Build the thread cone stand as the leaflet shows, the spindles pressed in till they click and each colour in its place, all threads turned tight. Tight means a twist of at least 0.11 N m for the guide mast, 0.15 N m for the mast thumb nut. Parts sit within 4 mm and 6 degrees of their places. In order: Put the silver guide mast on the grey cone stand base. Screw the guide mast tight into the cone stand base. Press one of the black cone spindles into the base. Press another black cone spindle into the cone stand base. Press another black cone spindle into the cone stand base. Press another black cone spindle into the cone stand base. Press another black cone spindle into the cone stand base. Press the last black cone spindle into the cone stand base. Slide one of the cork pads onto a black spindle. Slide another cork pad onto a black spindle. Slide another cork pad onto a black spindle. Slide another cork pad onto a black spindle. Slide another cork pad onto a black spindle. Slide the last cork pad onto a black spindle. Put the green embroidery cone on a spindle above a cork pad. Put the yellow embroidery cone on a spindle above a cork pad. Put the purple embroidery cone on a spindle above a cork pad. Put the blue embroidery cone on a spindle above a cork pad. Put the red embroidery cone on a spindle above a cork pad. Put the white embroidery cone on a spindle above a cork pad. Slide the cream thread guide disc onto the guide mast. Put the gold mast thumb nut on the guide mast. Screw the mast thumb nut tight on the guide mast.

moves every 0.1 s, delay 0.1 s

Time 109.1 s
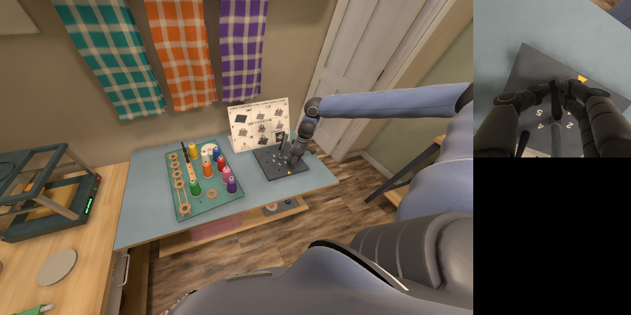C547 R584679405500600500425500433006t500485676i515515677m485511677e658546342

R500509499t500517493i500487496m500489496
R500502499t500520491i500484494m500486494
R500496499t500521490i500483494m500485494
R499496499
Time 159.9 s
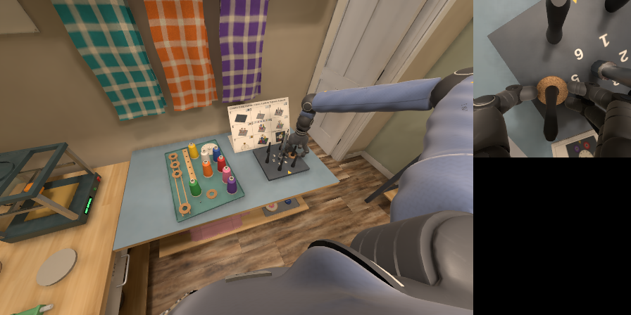C547 R588683425500600500403500523048t500464662i515535661m485535661e649546351

hold
hold
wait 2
R500480499
R500461498
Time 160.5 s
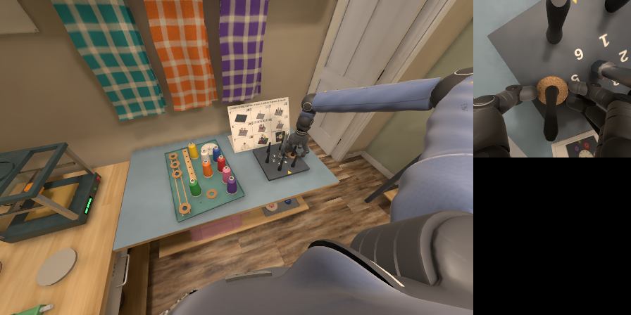C547 R588681425500600500403500523050t500464661i515537663m485536663e650545350

R499449498t500499500
R498445498i500499500e505483493
R499443499t500499500e504482494
R499444500t500499500e503484495
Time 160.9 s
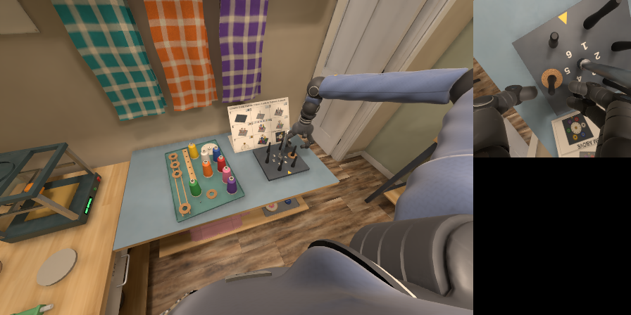C547 R588656425499600501403499523050t500463661i515536663m485536663e654539345

R499443499e501483496
R499444499e500484497
R497450498e498486499
R495456498e496485501
